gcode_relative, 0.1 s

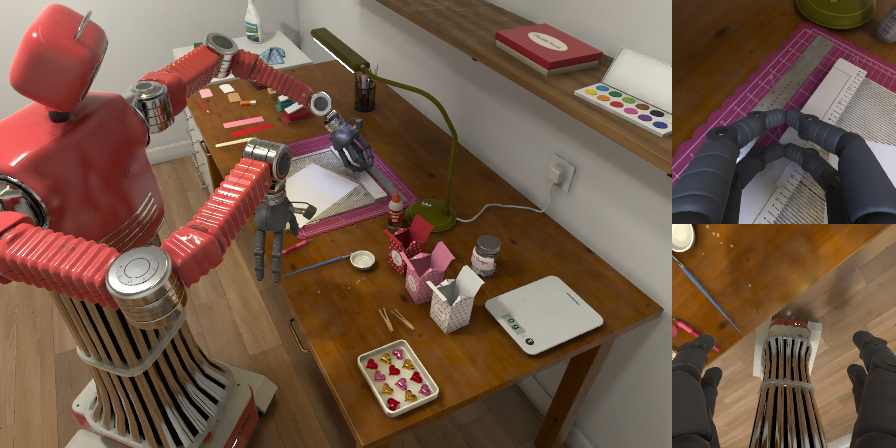R 447 70 939, 0 0 -100, 16 -99 0, 126, tips 18 -74 147, 18 74 147, -18 74 147, -18 -74 147. L 452 658 794, 65 -10 -76, -16 -99 -1, 0, tips 18 7 146, 18 -6 146, -18 -6 143, -18 6 143. Camera 874 -664 1712, -28 71 -64, 94 35 -2

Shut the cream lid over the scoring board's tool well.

T2 G91 G1 X0.0 Y0.1 Z-2.1
